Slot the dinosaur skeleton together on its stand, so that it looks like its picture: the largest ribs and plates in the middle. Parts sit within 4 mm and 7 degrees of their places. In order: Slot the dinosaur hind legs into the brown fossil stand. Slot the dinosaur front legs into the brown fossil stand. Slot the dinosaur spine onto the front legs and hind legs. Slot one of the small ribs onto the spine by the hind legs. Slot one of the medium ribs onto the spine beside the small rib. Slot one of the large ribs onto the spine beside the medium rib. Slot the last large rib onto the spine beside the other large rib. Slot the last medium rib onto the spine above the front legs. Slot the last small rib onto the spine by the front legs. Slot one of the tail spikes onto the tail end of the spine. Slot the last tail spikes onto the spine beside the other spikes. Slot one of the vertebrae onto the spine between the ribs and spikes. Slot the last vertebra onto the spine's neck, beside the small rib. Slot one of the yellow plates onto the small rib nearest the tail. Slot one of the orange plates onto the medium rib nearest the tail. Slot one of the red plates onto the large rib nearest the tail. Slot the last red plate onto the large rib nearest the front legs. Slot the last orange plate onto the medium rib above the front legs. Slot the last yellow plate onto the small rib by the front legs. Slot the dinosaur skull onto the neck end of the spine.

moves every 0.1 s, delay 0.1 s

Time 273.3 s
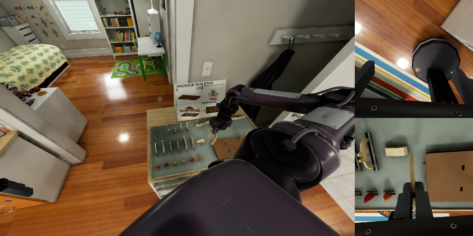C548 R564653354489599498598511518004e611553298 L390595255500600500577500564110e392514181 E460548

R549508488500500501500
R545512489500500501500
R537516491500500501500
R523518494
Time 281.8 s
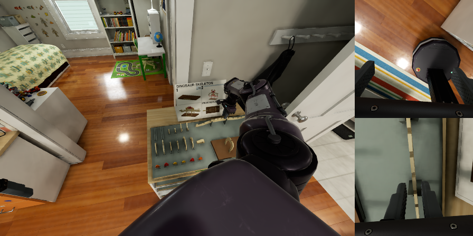C548 R591670403500600500482500598020e572568335 L390595255500600500576500564110e393514181 E460548

R499511498
R499509497
R500505497
hold
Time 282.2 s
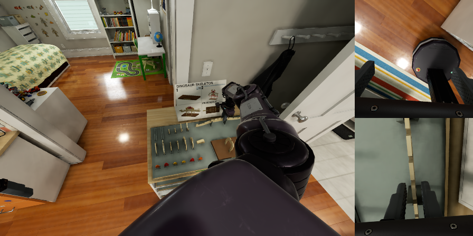C548 R591675403500600500482500598020e569572335 L390595255500600500576500564110e393514181 E460548

hold
R499498498500500500480
hold
hold
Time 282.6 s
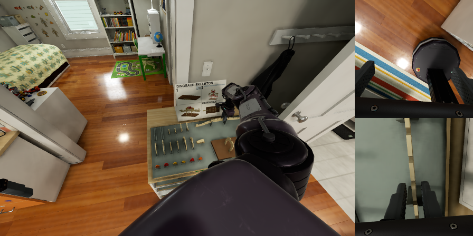C548 R591675403500600500482500598020e568572336 L390595255500600500576500564110e393514181 E460548

hold
hold
hold
R500497497
R500491497
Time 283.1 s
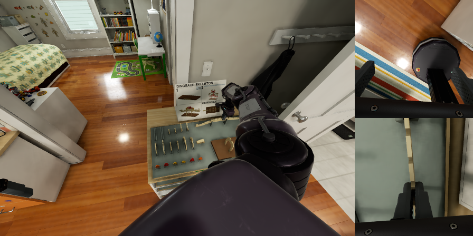C548 R591675403500600500482500598003e569572336 L390595255500600500576500564110e393514181 E460548

R500483498
R500477498
R500475497
R499475497
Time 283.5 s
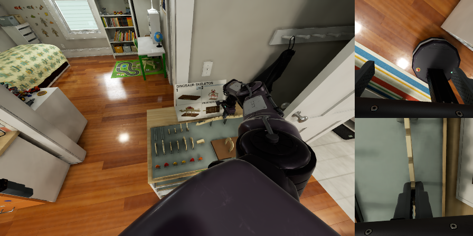C548 R591668403500600500482500598003e574565335 L390595255500600500576500564110e393514181 E460548

R500475495
R503475488
R507474478
R511478465
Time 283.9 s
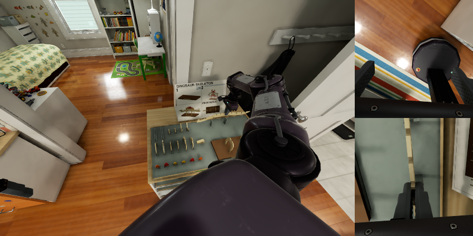C548 R592658401500600500482500598003e581559332 L390595255500600500576500564110e393514181 E460548

R514483456
R516486452
R516487452e533499457
R515488452
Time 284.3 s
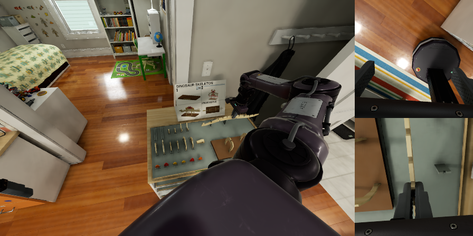C548 R597651384500600500482500598003e601553315 L390595255500600500576500564110e392514181 E460548

R514490452e524494456
R516490453e519483459
R516491455e513480463
R512499463e508482472
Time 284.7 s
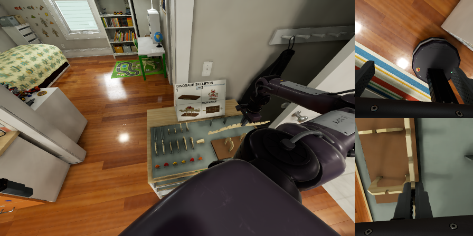C548 R605646364500600500482500598003e612550295 L390595255500600500576500564110e392514181 E460548

R509508472
R505516485
R502521494
R500520499
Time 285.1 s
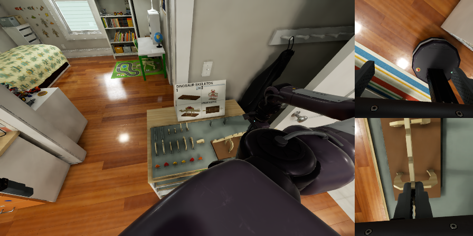C548 R609650352500600500482500598003e614546288 L390595255500600500576500564110e392514182 E460548

R500516499
R500508498
R500501497
hold
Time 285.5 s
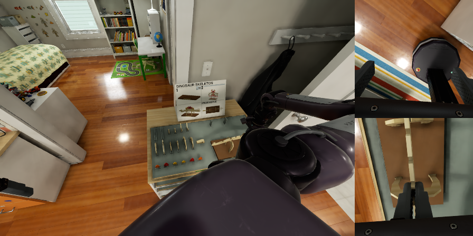C548 R609656352500600500482500598003e614547289 L390595255500600500576500564110e392514181 E460548

hold
hold
hold
R500500500
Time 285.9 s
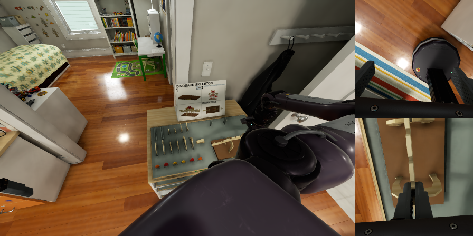C548 R609656352500600500482500598003e614547289 L390595255500600500576500564110e392514182 E460548

R500500500
hold
hold
R499500498
R499502499
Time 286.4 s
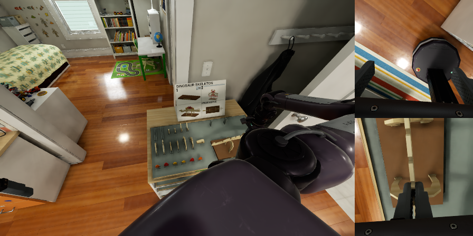C548 R609657352500600500482500598003e614547289 L390595255500600500576500564110e392514182 E460548

R499503499
R500502498
R500502498
R500503498
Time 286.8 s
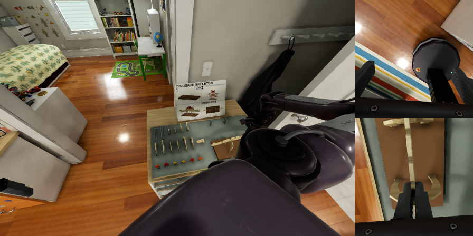C548 R609658352500600500482500598003e614547290 L390595255500600500576500564110e392514182 E460548

R500504499
R500505499
R499506499
R500505499
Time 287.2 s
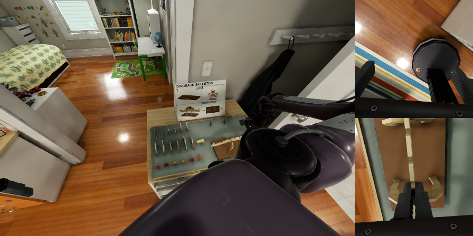C548 R609661352500600500482500598003e613548292 L390595255500600500576500564110e392514182 E460548

R500505499
R500505498
R500503498
hold
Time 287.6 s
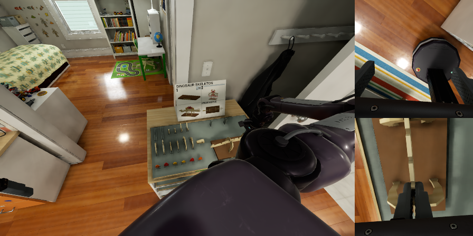C548 R609663352500600500482500598003e613548293 L390595255500600500576500564110e392514182 E460548

hold
R500501499500500500511
hold
hold
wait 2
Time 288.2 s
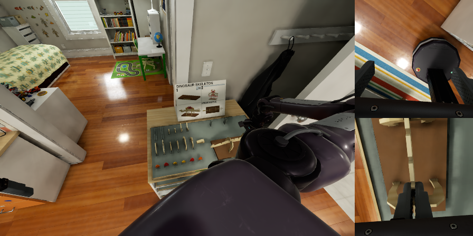C548 R609664352500600500482500598012e613549293 L390595255500600500576500564110e392514182 E460548

hold
R500493498
R500484498
R498479498501501500505e503497489
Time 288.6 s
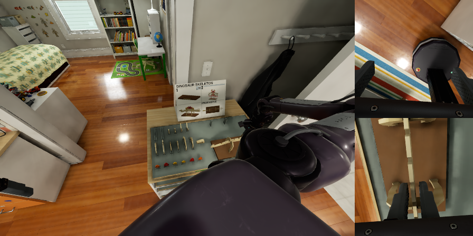C548 R609662352500600500482500598014e613548291 L390595255500600500576500564110e392514181 E460548

R496477498501504500500e503499489
R491480499500508500500e502501493
R483486499500511500500
R473494499500514500500
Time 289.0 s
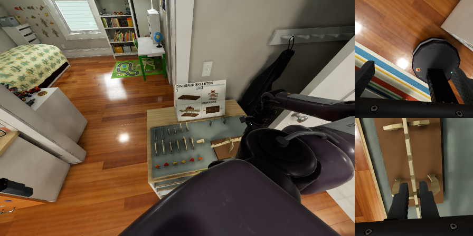C548 R606653352500600501490499600019e614548287 L390595255500600500576500564110e392514182 E460548

R462499500500517500500
R456502499499518500500
R453504499500518500500
R452505499500518500500
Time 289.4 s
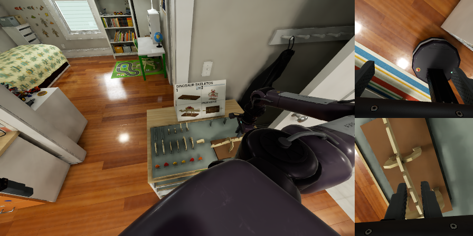C548 R591653352500600500513500599019e614549290 L390595255500600500576500564110e392514182 E460548

R452505499500518501500e493510523
R452505498500518501500
R452505499500518500500
R452505499500518500500
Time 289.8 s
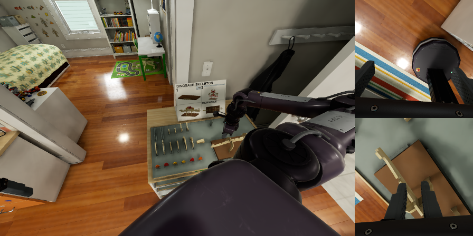C548 R568656352500600500542500591019e609553303 L390594255500600500576500564110e392514182 E460548

R452505499500519500500
R452505498500519500500
R452505499500518501500
R452505499500518501500
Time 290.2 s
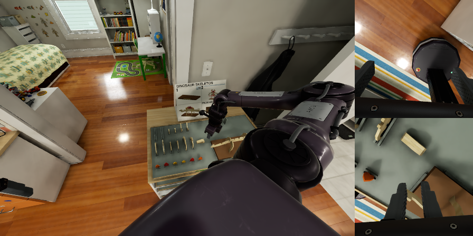C548 R547659352500600500566500575019e599554317 L390595255500600500576500564110e393514181 E460548

R452505499500519500500
R452505499500519500500
R452505499500518500500e461503530
R454505499500518500500e459502527
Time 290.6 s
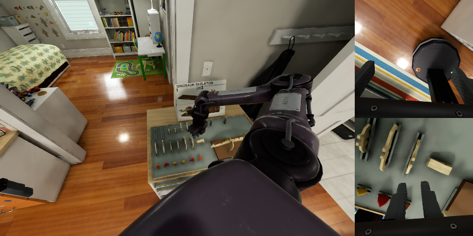C548 R525661352500600500584500554019e584556331 L390595255500600500576500564110e393514181 E460548

R455506499500518500500e460502523
R460509499501518501500
R468512499501516501500
R479515499500513500500
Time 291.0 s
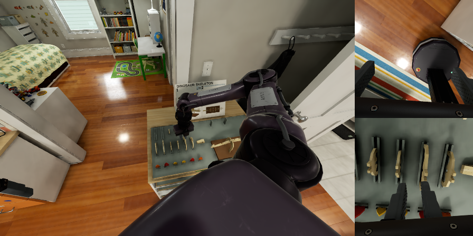C548 R507665352500600500596500529019e568558339 L390595255500600500576500564110e393514181 E460548

R490516499500509500500
R497512499500505501500
R500505499
hold
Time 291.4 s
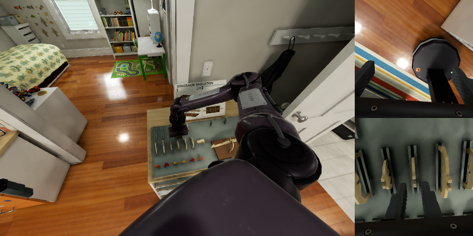C548 R502671352500600500598500518019e564561340 L390595255500600500576500564110e393514181 E460548

hold
hold
R501507500
R502515501501499499500
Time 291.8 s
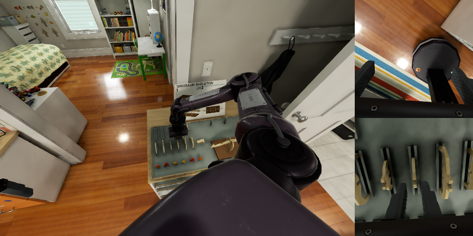C548 R502673352499600500598501518019e564562340 L390595255500600500576500564110e393514181 E460548

R502517500
R500514499500500500500
R501509499
hold
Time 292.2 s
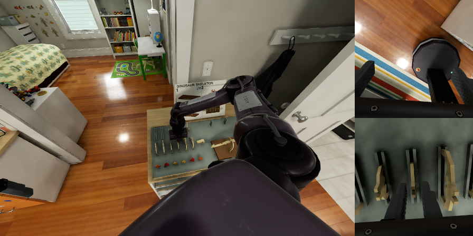C548 R503679352500600500598500519019e561565340 L390595255500600500576500564110e393514181 E460548

hold
R500499499500500500480
R500499499
hold
hold
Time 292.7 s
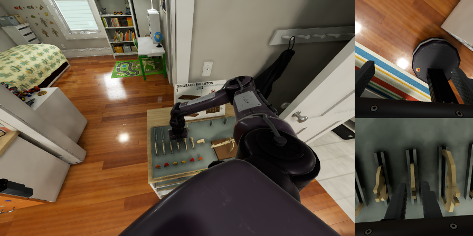C548 R502679352500600500598500519012e561565340 L390595255500600500576500564110e393514181 E460548

hold
hold
R501497499
R501490499
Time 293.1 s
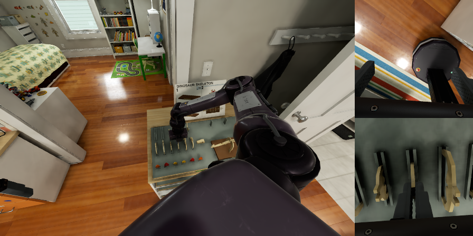C548 R503679352500600500598500519004e561565340 L390595255500600500576500564110e393514181 E460548

R501481499
R504469499e511485499
R510461499e517481497
R520458499500500500500
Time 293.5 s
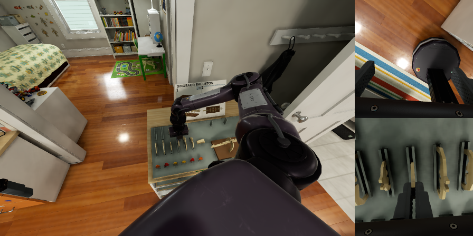C548 R505666352500600500598500519004e567559339 L390595255500600500576500564110e393514181 E460548

R530459499
R540466499
R546474500
R550480500
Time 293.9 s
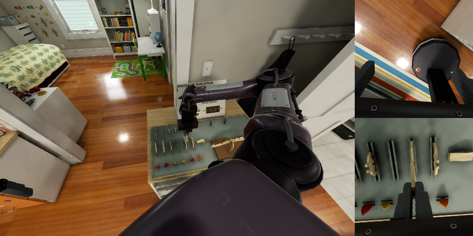C548 R518652352500600501598500519004e581554333 L390595255500600500576500564110e393514181 E460548

R552485500
R552490499
R553493499
R553496499
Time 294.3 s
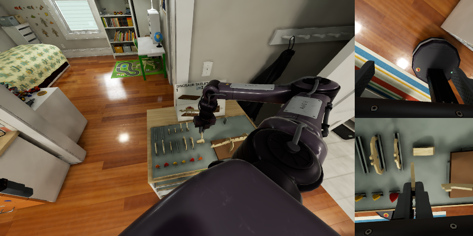C548 R540647353500600500598500519004e598554318 L390595255500600500576500564110e393514181 E460548

R553497499
R554498499
R553498500e516493471
R553497500e511488474
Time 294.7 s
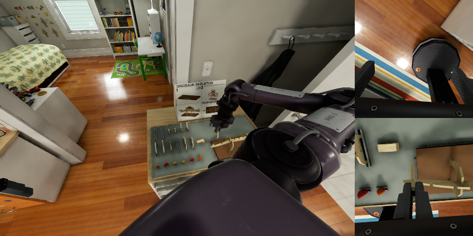C548 R567646353500600500598500519004e611552299 L390595255500600500576500564110e392514182 E460548

R553497500
R553497499
R553497499
R553497499e502486489
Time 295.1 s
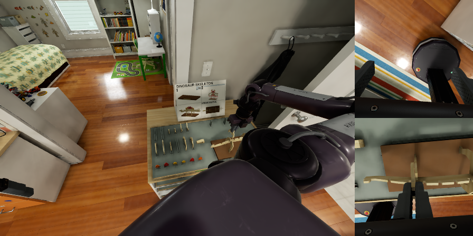C548 R590645354500600500598500519004e614548289 L390595255500600500576500564110e392514182 E460548

R553497499e501486492
R552498500e501493494
R549499500e500498499
R538505499
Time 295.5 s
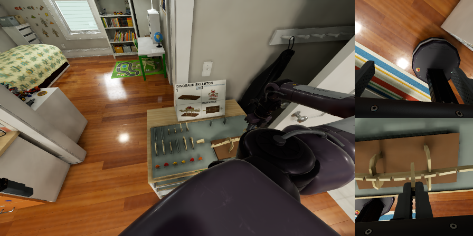C548 R613644354500600500598500519004e614544287 L390595255500600500577500564110e392514182 E460548

R524511498
R511515499
R503515499
R500509499
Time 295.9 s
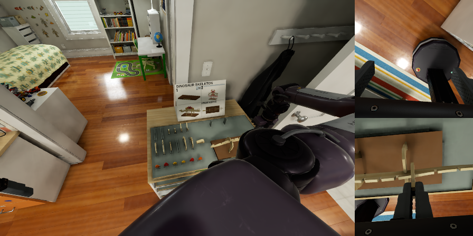C548 R620651354500600500598500519004e613545289 L389595255500600500576500564110e392514182 E460548

hold
R500499498
hold
hold
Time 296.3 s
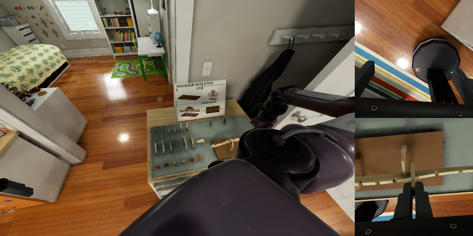C548 R620652354500600500598500519004e614545289 L390595255500600500576500564110e392514182 E460548

hold
R499501499
R498502498500501500500
R498502498
R500502498
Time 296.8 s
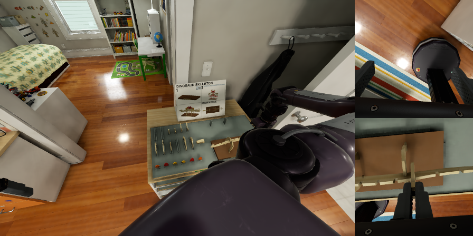C548 R619652354500600500598500518004e614546289 L390595255500600500576500564110e392514182 E460548

R500503499
R500503499
R500504499
R500505498
